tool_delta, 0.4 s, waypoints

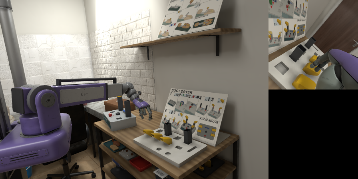R 42 396 1091, 8 99 -8, 69 -11 -71, 53, tips 15 14 122, 24 82 123, 6 82 123, -9 32 78, -18 32 71. Camera 529, -2 19 98, 100 9 0

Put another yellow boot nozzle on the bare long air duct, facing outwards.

R494527558495498514499t500500500i500500500m500499500r500500500l501500500
